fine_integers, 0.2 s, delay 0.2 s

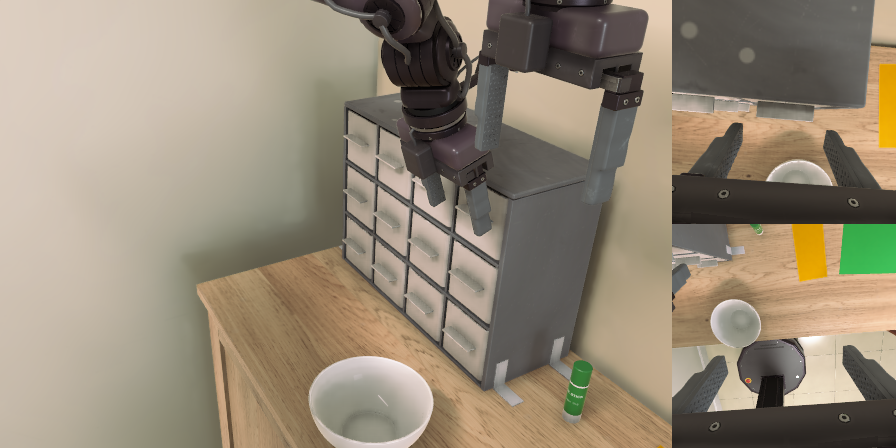R 583 -143 420, 0 0 -100, 0 -100 0, 110. L 676 54 265, 34 0 -94, 0 -100 0, 77. Camera 214 -480 613, 42 77 -47, 88 -48 1
58280,-14284,42029,31408,-4,-17,11000,67577,5384,26549,-30939,-55,-5363,7700

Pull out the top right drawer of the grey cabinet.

58179,-14287,42089,31410,-9,7,11000,69540,5301,25411,-30925,-61,-5436,7700
